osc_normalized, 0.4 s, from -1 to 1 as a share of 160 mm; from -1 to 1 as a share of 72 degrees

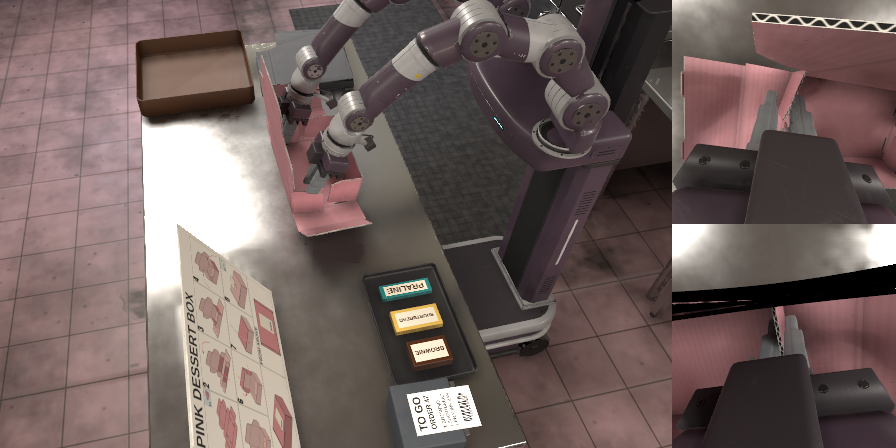R 633 -146 33, 35 3 -94, 9 -100 0, 6. L 614 124 117, 40 -8 -91, 2 -100 10, 17. Base. Camera 791 1061 1086, -16 -63 -76, -97 23 1

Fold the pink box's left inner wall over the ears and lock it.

[-0.002, 0.006, -0.001, 0.002, -0.018, 0.000, 0.99, -0.017, 0.567, 0.132, -0.090, -0.006, -0.051, 0.63, 0.000, 0.000, 0.000]
